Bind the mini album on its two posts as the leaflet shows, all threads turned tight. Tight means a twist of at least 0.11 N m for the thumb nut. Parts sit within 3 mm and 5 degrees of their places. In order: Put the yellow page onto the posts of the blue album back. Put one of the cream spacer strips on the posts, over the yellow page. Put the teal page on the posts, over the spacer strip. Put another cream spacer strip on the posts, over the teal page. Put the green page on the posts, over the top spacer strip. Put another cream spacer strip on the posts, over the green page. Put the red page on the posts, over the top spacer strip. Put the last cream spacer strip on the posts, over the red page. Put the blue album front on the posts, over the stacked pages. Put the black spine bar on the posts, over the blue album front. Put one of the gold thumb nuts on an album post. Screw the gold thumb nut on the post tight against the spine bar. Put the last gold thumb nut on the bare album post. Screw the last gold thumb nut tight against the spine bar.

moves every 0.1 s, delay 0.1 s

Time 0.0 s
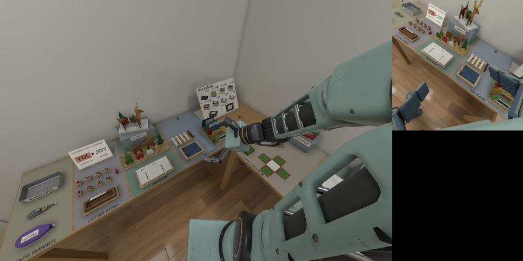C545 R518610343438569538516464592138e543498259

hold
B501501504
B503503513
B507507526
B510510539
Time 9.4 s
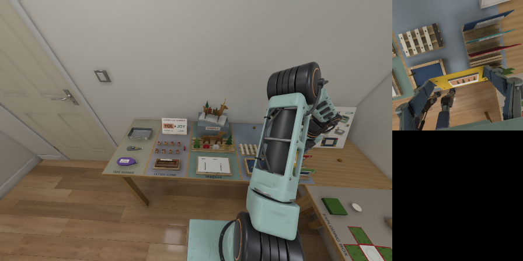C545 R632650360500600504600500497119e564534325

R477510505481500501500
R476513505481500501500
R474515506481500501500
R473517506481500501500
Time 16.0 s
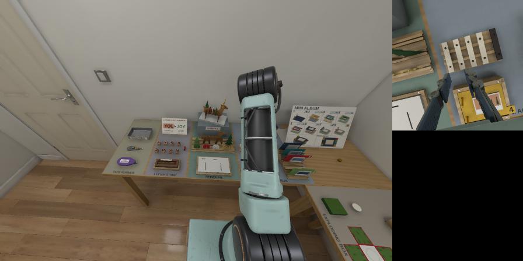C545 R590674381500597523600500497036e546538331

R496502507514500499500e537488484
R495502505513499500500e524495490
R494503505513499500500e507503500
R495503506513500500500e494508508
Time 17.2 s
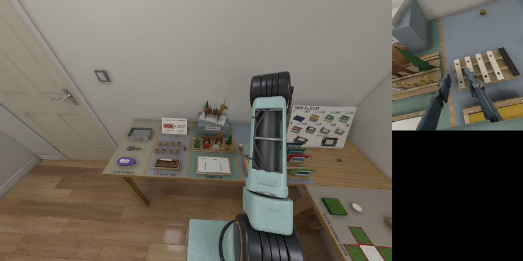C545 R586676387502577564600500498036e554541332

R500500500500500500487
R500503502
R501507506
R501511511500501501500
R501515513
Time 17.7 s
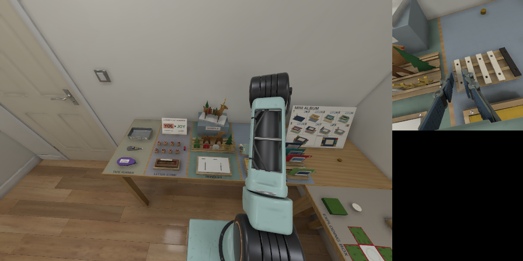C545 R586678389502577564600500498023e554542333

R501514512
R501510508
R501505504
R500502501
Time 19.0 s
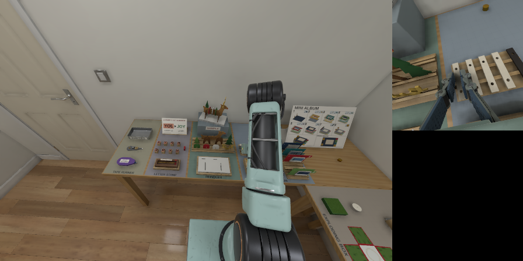C545 R586684394501577564600501497015e555549336

R501491499
R501483497
R501474495
R502469485
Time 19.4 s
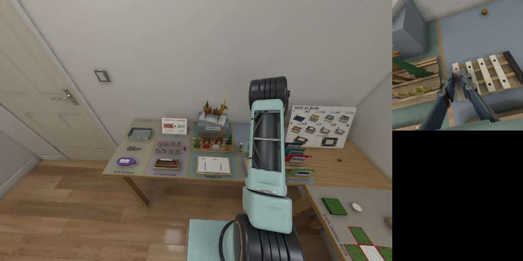C545 R586680393502577564600501497015e555545334

R504467473
R505472464
R505480459500499500500
R505489455
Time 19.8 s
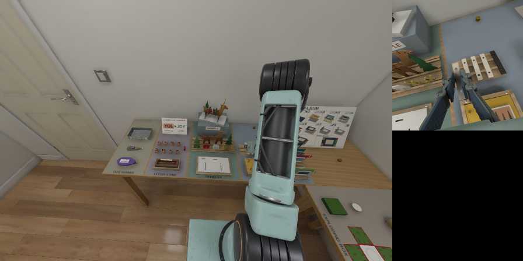C545 R588665381502577564600500497015e555531325

R505497454
R505501458
R504503466
R502503475
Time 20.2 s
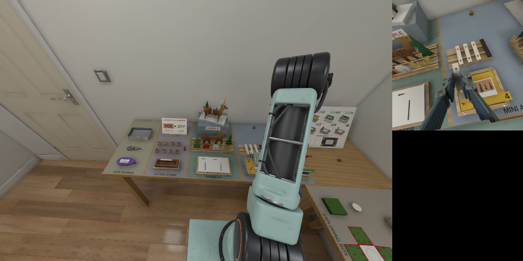C545 R591664362501577564600500497015e560527320

R501502484
R501501493
hold
hold
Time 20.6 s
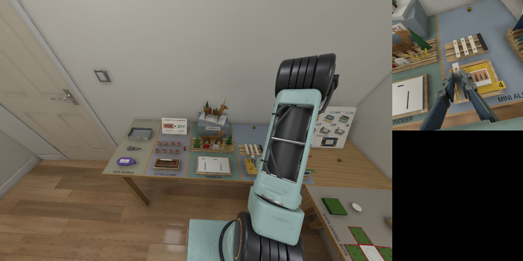C545 R591664356501577564600500498015e562528320

R500500500
hold
R499501501500500499500
R497502501
R496503502499500500500
R496503502
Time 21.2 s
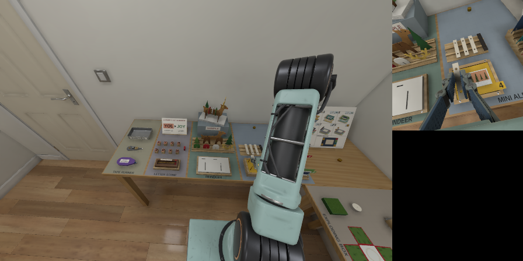C545 R591665356502577564600500498015e562528320

R496503502499500499500
R496503501499500499500
R497502501499501500500
R498502501499501500500
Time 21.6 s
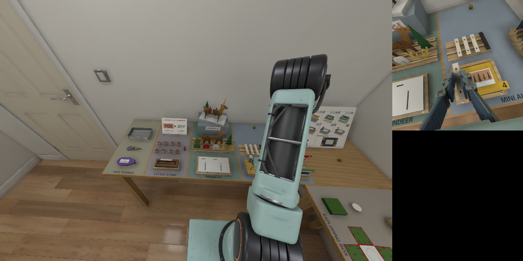C545 R589666357502578563600499498015e560528321

R498503501
R499505501
R500505500
R500505500
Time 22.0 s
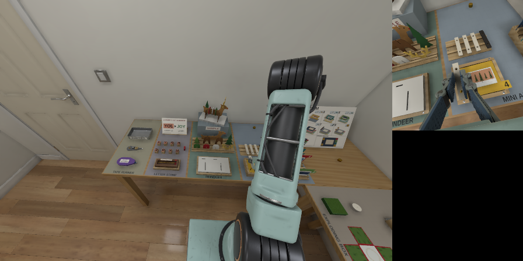C545 R588667357503578562600499497015e559529322

R500505500
R500506500
R500506500
R500505500
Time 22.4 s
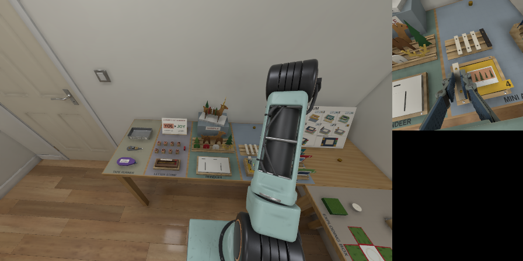C545 R588670357503578562600499497015e560532324

R500505500
R500505500
R500505500
R500505500
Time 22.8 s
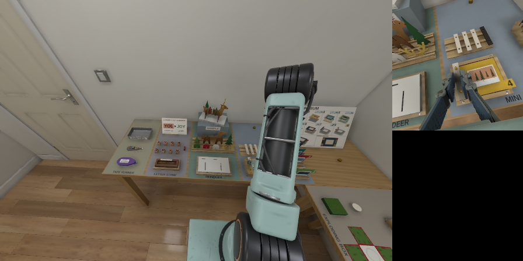C545 R588672357503578562600499497015e560534326

R500505500
R500505500
R500505500
R500505500
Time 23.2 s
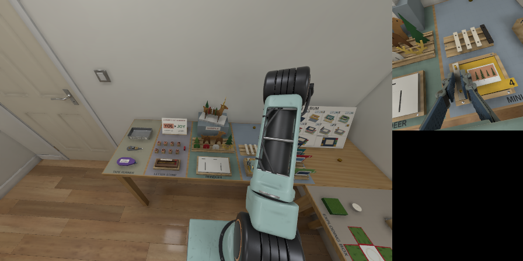C545 R588674357503578562600499497015e561537328

R500505500
R500505500
R500504499
hold
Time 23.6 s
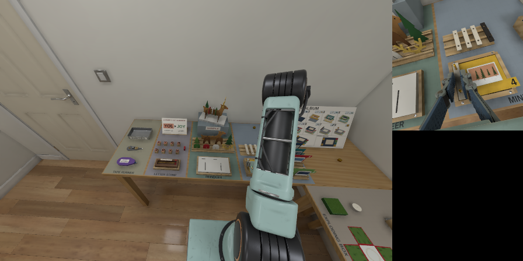C545 R588677357503578562600499497015e561539329

hold
hold
R500500500500500500510
R500500500500500500506
hold
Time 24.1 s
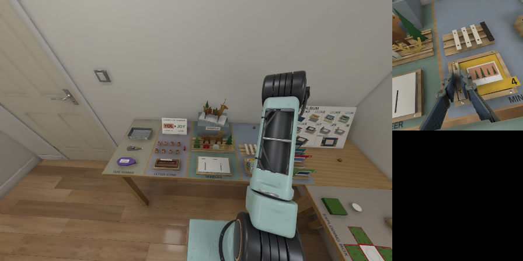C545 R588677357503578562600499497016e561539329

hold
hold
R499496499
R500489498500500500540
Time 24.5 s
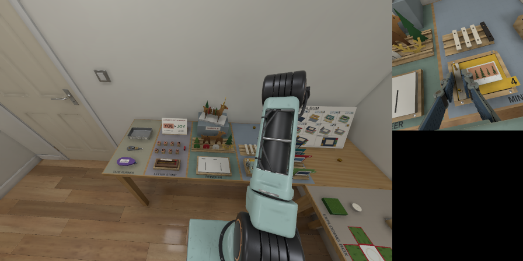C545 R588677357503578562600499497021e561539329

R506479497500500500540
R515471496501500500540
R529475499502500500540
R542485503503499500540
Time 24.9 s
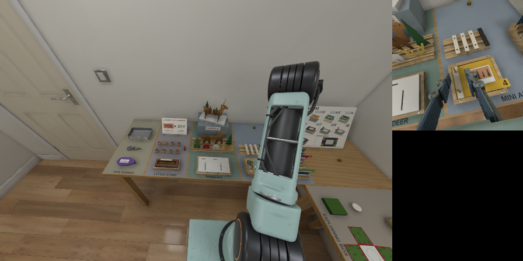C545 R590670356503578563600499497037e562531323

R550491506504499500540e527506494
R551493506505500500540
R550493506504500500540
R550493506504500500538
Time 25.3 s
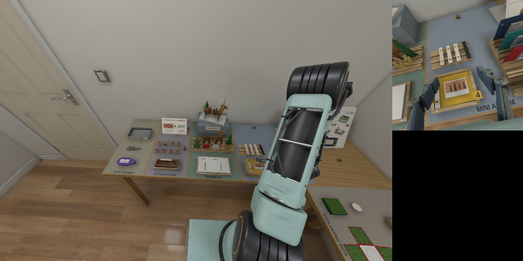C545 R611663358502574567600499498100e573532319

R551493506504500500500
R550494507505500500500
R551494506505501499500e524518497
R551494506504501499500
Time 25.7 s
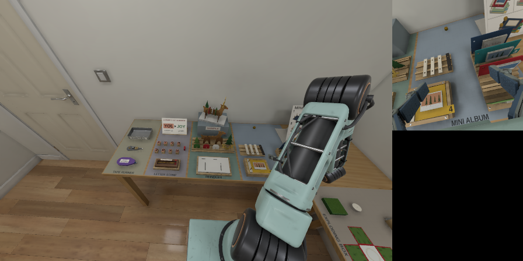C545 R633660362501570571600500498138e585537317

R547495506504500500500
R543495506504500500500
R532497504503501499500
R520498503502501499500
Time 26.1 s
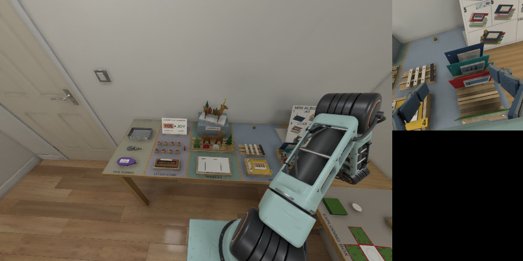C545 R654658365501566575600501499138e596546314

R509499502
R503499501
hold
hold
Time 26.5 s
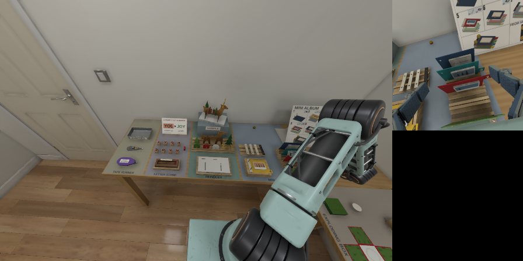C545 R659658366501565576600500498138e599548313

R500504504
R501508509
R501513516500501500500
R501517520
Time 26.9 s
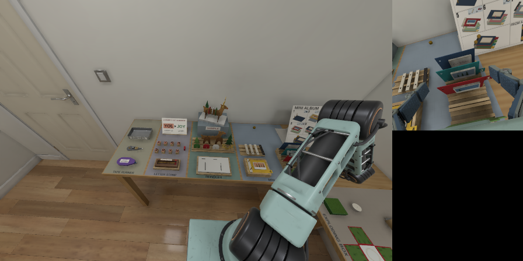C545 R660659367502565576600500498138e599550314

R501515518e499515510
R501510512
R501504505
hold
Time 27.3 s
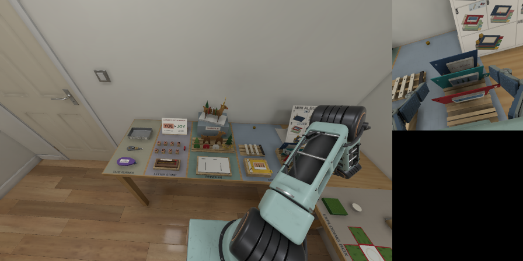C545 R660665375502565576600500497138e599556317

R500500500
R500500500500500500474
hold
R500500500
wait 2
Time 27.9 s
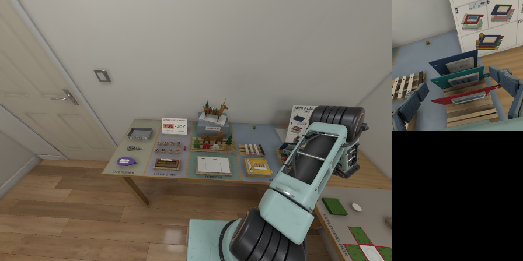C545 R660666375502565576600500497138e599556318

hold
hold
hold
hold
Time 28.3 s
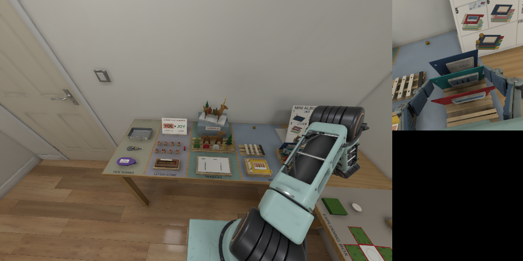C545 R660666375502565576600500497119e599556318

hold
R500499500500500500492
R500494500
R499487500
R496476499497500500500
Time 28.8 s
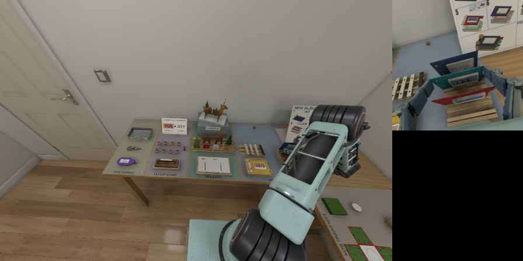C545 R660664375502565576600500497119e599555317

R491466499494500500500
R484458499490500501500
R479457498486500501500e460462503
R477469497483499501500e459472508
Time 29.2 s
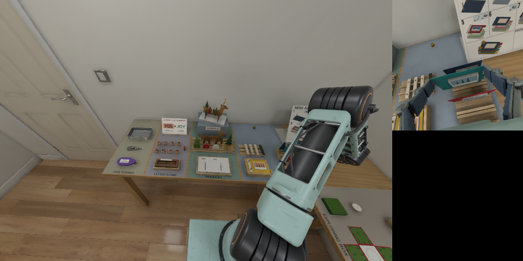C545 R655649374503572569600500496119e590542317

R477485498481499502500
R480498498481500502500
R481503498481500501500
R480505497480500501500
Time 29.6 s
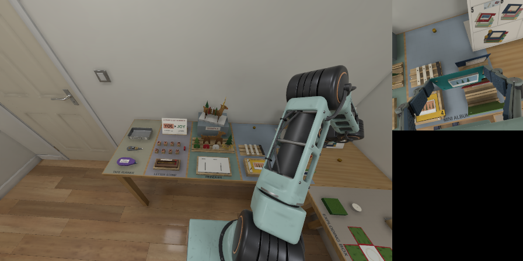C545 R646643373501588547600501497119e574534321

R480505497480500501500
R480505497481500501500
R480505497481500501500
R480505497480500501500
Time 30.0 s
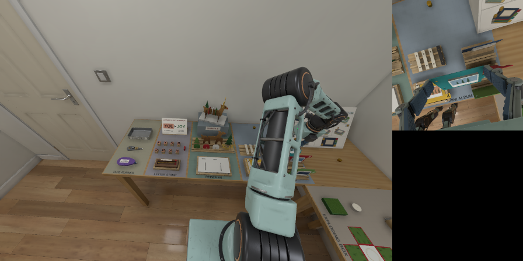C545 R637645371500598519600500497119e563538328

R480506498481500501500
R478509498481500501500
R477512497481500501500e487530517
R475516496481500502500e489533516
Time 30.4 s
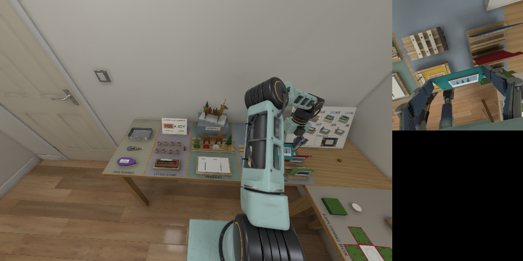C545 R628647370500599490600499496119e556548336

R474519496481499502500
R473521496481499501500
R471523496481500501500
R471523497482500501500
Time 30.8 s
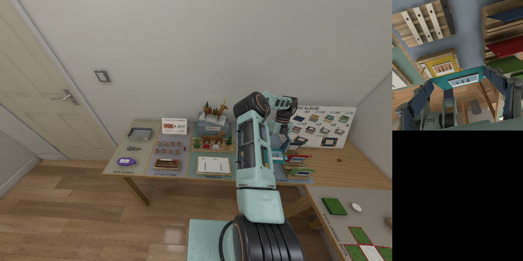C545 R616656368500592462600499497119e552563342

R472523497482500502500
R475521497483500502500
R479518496486501501500
R485512497490501501500
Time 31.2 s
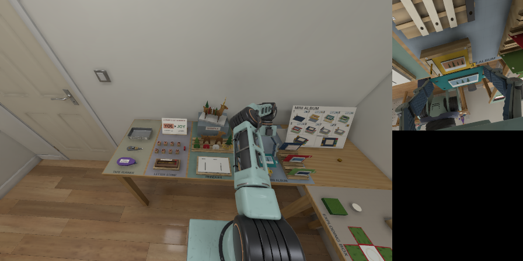C545 R605665366499579439600499498119e552580345

R491507498494500501500
R496503499
hold
hold
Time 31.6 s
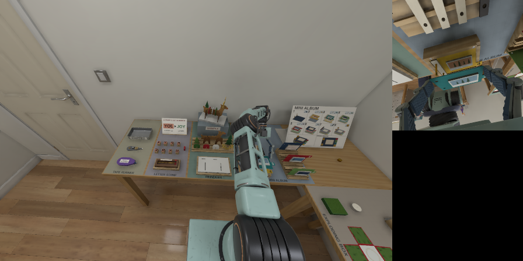C545 R601668365498574433600500497119e554588345

hold
R500501500
R500502501
R500504501
R501504501500500501500
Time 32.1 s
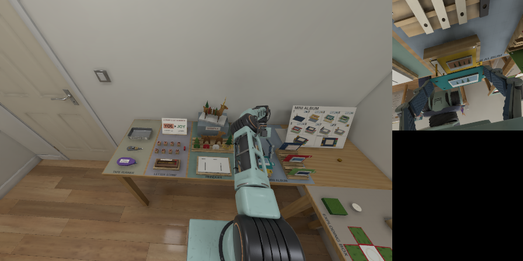C545 R601668366498574433600500497119e554588345

R501504500
R501504500
R500505500
R500505500
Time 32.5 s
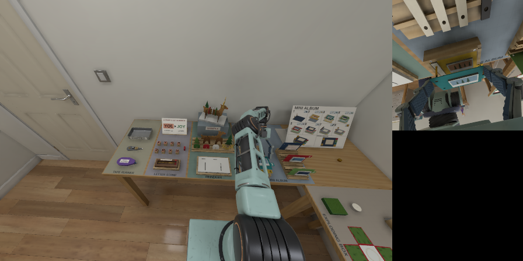C545 R602670366498574433600501497119e556590345

R500505500
R500505500
R500505500
R500505500
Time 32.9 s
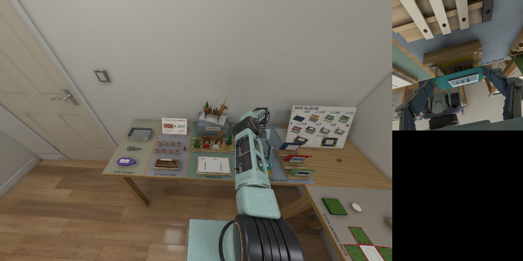C545 R602672366498574433600501497119e556591345

R500505500
R499505501
R499505501
R500505500
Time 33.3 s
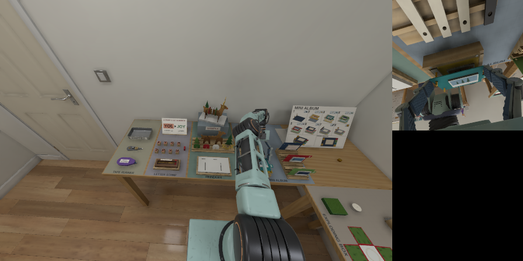C545 R602674366498574433600501497119e557593345

R500505500
R500505500
R500505500
R500505500
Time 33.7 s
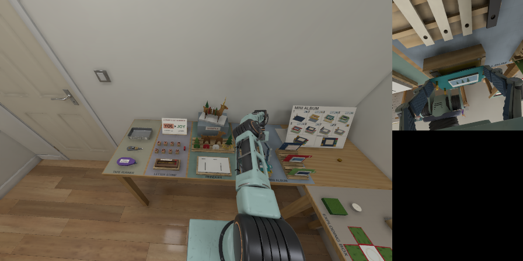C545 R601677366498574433600501497119e558595344

R501505500
R501505500
R500504500
hold
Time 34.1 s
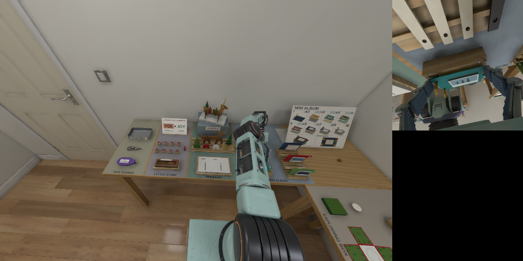C545 R602679366498574433600501497119e559596344

R500501500
R500501500
hold
R500501500500500500511
hold
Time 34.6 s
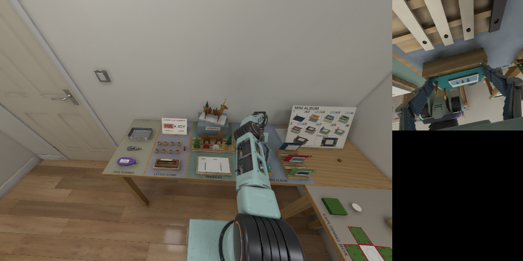C545 R602679366497574433600501497119e559597344

hold
hold
R500499500
R500493502
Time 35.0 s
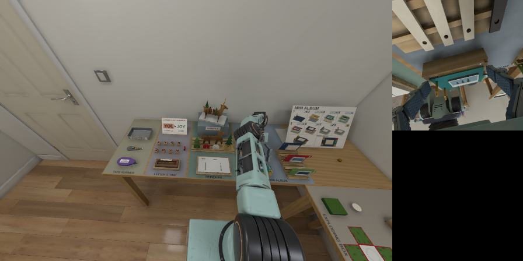C545 R602680366497574433600501497130e559597344

R500487504501500499500
R500479507504500499500
R499474510507500500500
R498482510512500500500e475467504
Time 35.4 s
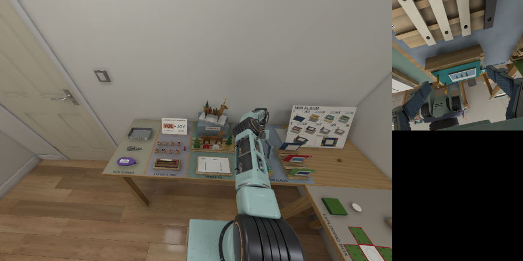C545 R602673368498577436600500497130e557592345

R497496509516500499460e470466503
R497502508517500499460
R497502508518500499460
R498502508518500498460
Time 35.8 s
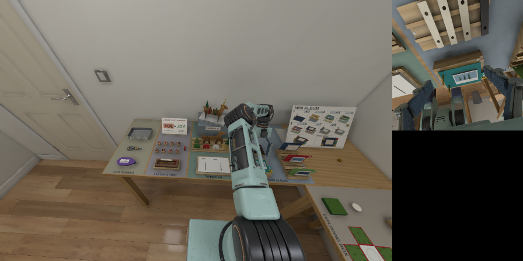C545 R600671372498590456600501497115e546577345

R497502508517500498460
R497502509517500499460
R497501509518500499460
R497501508518500499471
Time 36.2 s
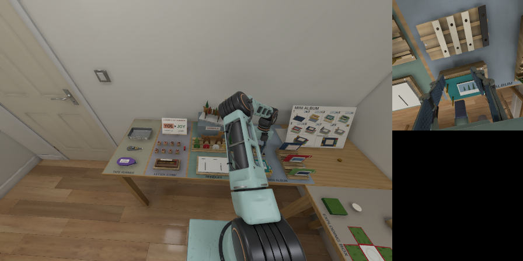C545 R599672376499598481600501497058e538563343

R497502508518500499500
R498502509517500499500
R498502508517500499500
R497503508518500499500
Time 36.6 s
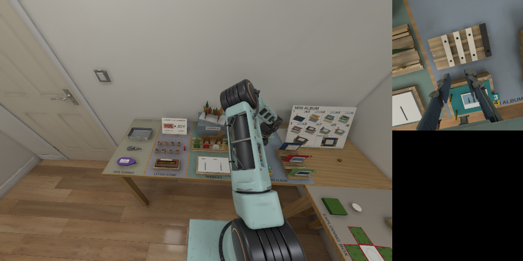C545 R598672379500600508600500498036e538551338

R497503508518500499500e518478488
R497503508518500499500e522482488
R497503508517500499500
R498503508517500499500
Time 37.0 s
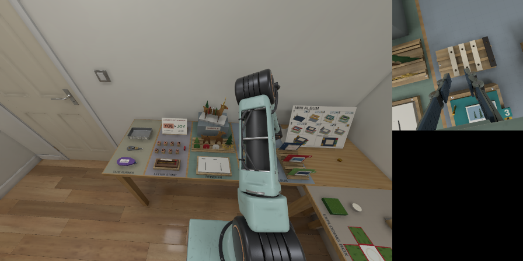C545 R596674382501595532600500497036e545541333

R498504508517499500500
R498504508517499499500
R498503508516500499500
R499501506511500499500
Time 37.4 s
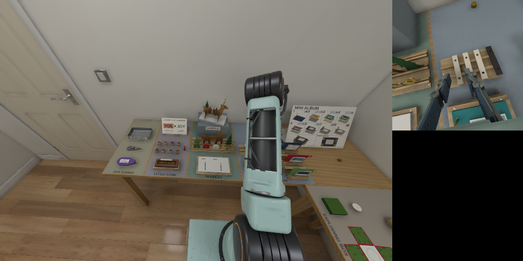C545 R595676386501582557600500498036e551541333

R501501503507500499500
hold
R500500500501500500500
hold
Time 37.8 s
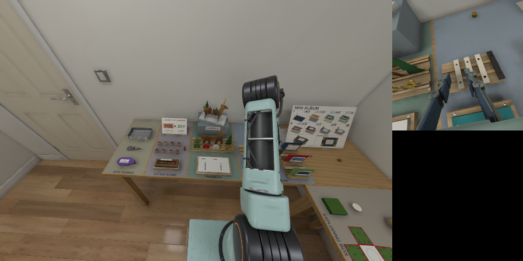C545 R595676387502577564600500498036e551545335

hold
R500504503500500500487
R500508507
R500513512500501501500
R499515514
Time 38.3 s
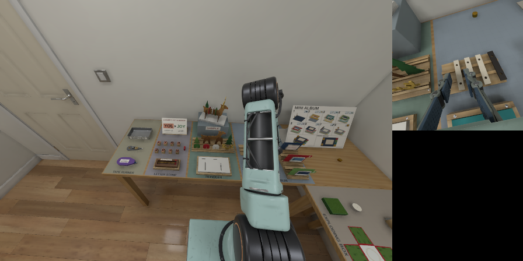C545 R595678389501577564600500498027e552547336

R499514511
R500510507
R501504504
hold
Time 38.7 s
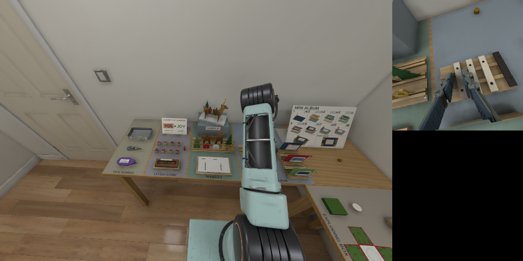C545 R594683393501577564600501497023e552553338

hold
R500500500500500500486
hold
hold
